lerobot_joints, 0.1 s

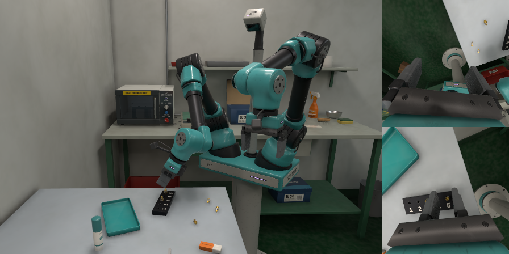R joints -26 50 103 -62 57 136, 656 -47 66, 23 -44 -87, -88 -47 0, 28. L joints -6 26 88 -21 69 14, 630 318 262, 0 0 -100, 0 -100 0, 94. Camera 1369 606 526, -78 -57 -25, -60 80 1
{"right_j1.pos": -26.2, "right_j2.pos": 50.4, "right_j3.pos": 103.1, "right_j4.pos": -62.3, "right_j5.pos": 56.9, "right_j6.pos": 135.8, "right_grip.pos": 30, "left_j1.pos": -6.0, "left_j2.pos": 25.9, "left_j3.pos": 88.5, "left_j4.pos": -21.4, "left_j5.pos": 69.2, "left_j6.pos": 14.2, "left_grip.pos": 100}

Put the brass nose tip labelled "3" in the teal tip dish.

{"right_j1.pos": -26.1, "right_j2.pos": 50.5, "right_j3.pos": 103.2, "right_j4.pos": -62.4, "right_j5.pos": 56.8, "right_j6.pos": 135.9, "right_grip.pos": 30, "left_j1.pos": -6.0, "left_j2.pos": 25.9, "left_j3.pos": 88.5, "left_j4.pos": -21.4, "left_j5.pos": 69.2, "left_j6.pos": 14.2, "left_grip.pos": 100}
